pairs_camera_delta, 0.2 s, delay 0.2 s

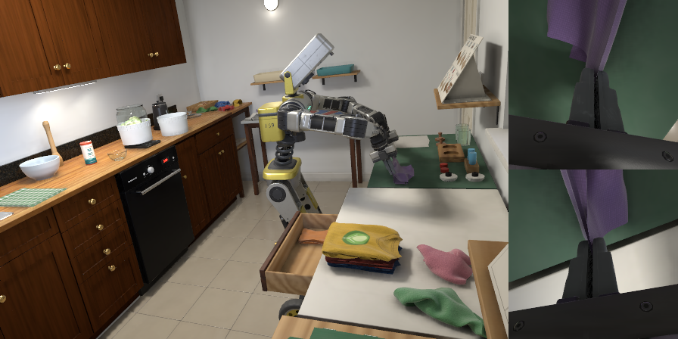R 631 9 1752, 46 87 16, 82 -35 -46, 2. L 713 -71 1959, 46 88 16, -82 34 46, 2. Base. Camera 1501, -14 -94 -31

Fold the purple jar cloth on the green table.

R: position x=-17 y=+17 z=+12 rotation rx=-3.4 ry=+3.0 rz=-7.6 grip=-2 | L: position x=-16 y=+17 z=+13 rotation rx=-3.2 ry=+3.1 rz=-7.8 grip=-2 | base forward=+0 left=+0 turn_left=+0.0
